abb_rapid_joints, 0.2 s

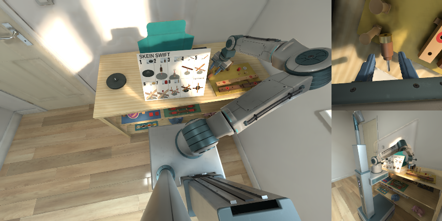R joints -105 -58 -115 98 -54 57 -117, 531 -272 82, 12 9 -99, -82 -56 -15, 42. Torso joints 497. Base. Head -7 65. Camera -16 143 686, 41 -5 -91, -12 -99 0
MoveAbsJ [-105.0,-58.2,-114.6,98.4,-54.0,57.3,-117.4], vmax, fine, tool0;
g_MoveTo 42.5;
Set_torso [497.3];
Set_base [0.0,0.0,0.0];
Set_head [-7.0,65.3];

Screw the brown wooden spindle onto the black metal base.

MoveAbsJ [-105.8,-59.4,-115.8,98.5,-55.5,56.0,-116.8], vmax, fine, tool0;
Set_base [-0.1,0.0,0.0];
